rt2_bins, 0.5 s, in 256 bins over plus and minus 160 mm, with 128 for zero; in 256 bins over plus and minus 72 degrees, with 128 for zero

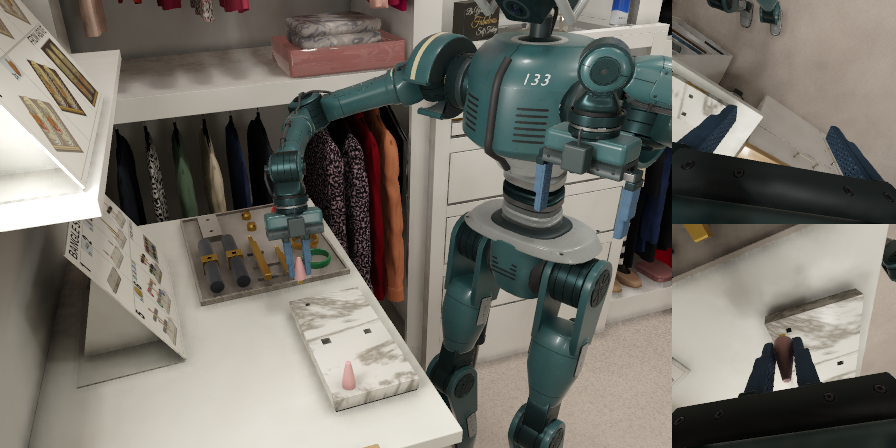R 466 -209 98, 12 25 -96, -90 44 1, 22. L 308 267 335, 0 0 -100, 0 100 0, 110. Base. Camera 1034 617 710, -56 -69 -46, -77 64 -4

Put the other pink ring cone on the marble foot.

0 129 145 116 129 127 134 255 128 128 128 128 128 128 0 128 128 128
